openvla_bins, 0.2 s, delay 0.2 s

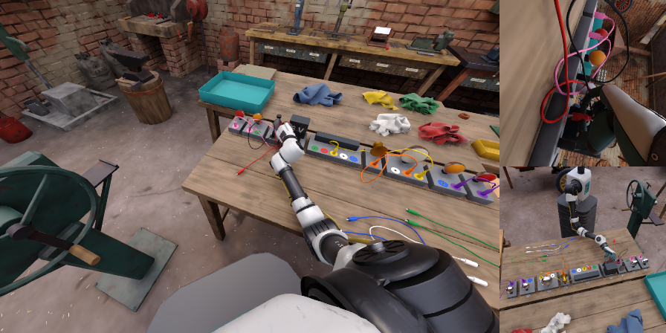R 201 -158 819, 60 -22 76, -68 -65 35, 1, tips 16 34 107, 23 56 108, 7 45 63, -10 43 56, -22 42 51. Base. Camera 1390, 3 -63 -78

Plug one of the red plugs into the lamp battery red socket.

128 130 127 128 128 128 0 128 128 128 128 128 128 128 128 128 128 128 128 128 128 128 128 128 128
